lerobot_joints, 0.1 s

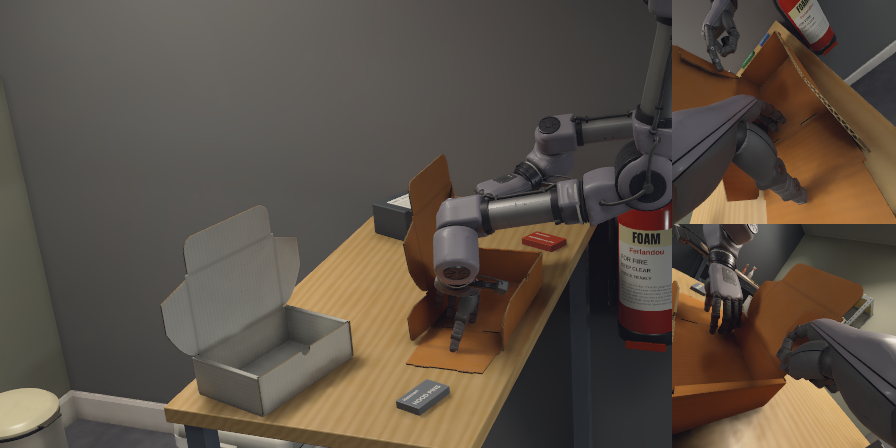R joints -21 1 105 59 -41 -67, 385 -139 946, 37 29 -88, 70 54 47, 0, tips 33 78 95, 26 109 121, 5 40 64, -11 37 59, -27 36 54. L joints 4 -6 78 35 -76 -104, 405 118 865, 19 -4 -98, 6 100 -2, 94, tips 12 8 124, 26 -103 124, 5 -99 125, -16 -100 122, -38 -96 106. Torso joints 689. Base. Camera 166 1709 1665, 26 -91 -34, -97 -23 -11
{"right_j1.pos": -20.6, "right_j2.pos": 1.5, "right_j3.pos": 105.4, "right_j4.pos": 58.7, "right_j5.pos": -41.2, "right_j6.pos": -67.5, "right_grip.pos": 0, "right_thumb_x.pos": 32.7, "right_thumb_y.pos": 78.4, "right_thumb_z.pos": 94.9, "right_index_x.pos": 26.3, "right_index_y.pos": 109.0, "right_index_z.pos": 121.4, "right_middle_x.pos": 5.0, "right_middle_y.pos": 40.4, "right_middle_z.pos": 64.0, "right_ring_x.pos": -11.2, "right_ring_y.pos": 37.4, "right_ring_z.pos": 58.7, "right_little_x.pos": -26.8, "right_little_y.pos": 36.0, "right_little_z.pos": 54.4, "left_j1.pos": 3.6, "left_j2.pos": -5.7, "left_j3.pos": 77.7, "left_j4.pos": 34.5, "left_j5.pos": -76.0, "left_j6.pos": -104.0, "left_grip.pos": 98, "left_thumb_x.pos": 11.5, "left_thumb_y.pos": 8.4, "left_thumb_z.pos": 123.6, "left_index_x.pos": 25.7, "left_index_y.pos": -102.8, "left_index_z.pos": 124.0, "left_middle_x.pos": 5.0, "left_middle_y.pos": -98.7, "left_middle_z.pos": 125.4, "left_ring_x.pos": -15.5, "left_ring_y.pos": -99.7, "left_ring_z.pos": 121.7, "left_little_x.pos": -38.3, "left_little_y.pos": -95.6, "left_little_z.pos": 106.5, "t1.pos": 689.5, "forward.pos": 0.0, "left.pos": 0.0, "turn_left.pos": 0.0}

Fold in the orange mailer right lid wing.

{"right_j1.pos": -18.6, "right_j2.pos": 1.1, "right_j3.pos": 103.7, "right_j4.pos": 57.9, "right_j5.pos": -41.4, "right_j6.pos": -67.1, "right_grip.pos": 0, "right_thumb_x.pos": 32.9, "right_thumb_y.pos": 78.6, "right_thumb_z.pos": 94.3, "right_index_x.pos": 26.5, "right_index_y.pos": 111.7, "right_index_z.pos": 120.7, "right_middle_x.pos": 5.0, "right_middle_y.pos": 40.1, "right_middle_z.pos": 64.2, "right_ring_x.pos": -11.1, "right_ring_y.pos": 37.4, "right_ring_z.pos": 58.6, "right_little_x.pos": -26.4, "right_little_y.pos": 35.8, "right_little_z.pos": 54.7, "left_j1.pos": 3.6, "left_j2.pos": -5.7, "left_j3.pos": 75.2, "left_j4.pos": 34.3, "left_j5.pos": -74.0, "left_j6.pos": -105.1, "left_grip.pos": 83, "left_thumb_x.pos": 15.0, "left_thumb_y.pos": 4.7, "left_thumb_z.pos": 124.7, "left_index_x.pos": 25.5, "left_index_y.pos": -98.2, "left_index_z.pos": 125.2, "left_middle_x.pos": 5.0, "left_middle_y.pos": -97.9, "left_middle_z.pos": 125.4, "left_ring_x.pos": -15.8, "left_ring_y.pos": -99.8, "left_ring_z.pos": 121.7, "left_little_x.pos": -38.3, "left_little_y.pos": -96.9, "left_little_z.pos": 105.4, "t1.pos": 688.3, "forward.pos": 0.1, "left.pos": -0.1, "turn_left.pos": 0.0}
